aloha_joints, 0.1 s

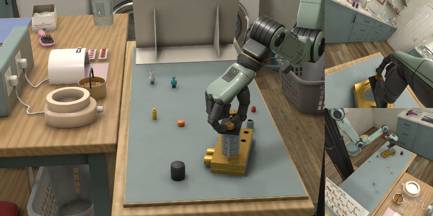R joints -40 14 105 -18 -86 25, 545 324 143, 1 -2 -100, 99 17 0, 8, tips 18 37 129, 28 74 132, 8 54 84, -14 50 75. Torso joints 793. Base. Camera 1059 1447 808, -26 -86 -44, -95 31 -3
[-0.694, 0.240, 1.836, -0.321, -1.507, 0.441, 0.07, 0.018, 0.037, 0.129, 0.028, 0.074, 0.132, 0.008, 0.054, 0.084, -0.014, 0.050, 0.075, 0.793, 0.000, 0.000, 0.000]

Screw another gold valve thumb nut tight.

[-0.695, 0.242, 1.833, -0.321, -1.506, 0.442, 0.00, 0.025, 0.043, 0.126, 0.025, 0.066, 0.128, 0.008, 0.054, 0.084, -0.014, 0.050, 0.075, 0.793, 0.000, 0.000, 0.000]
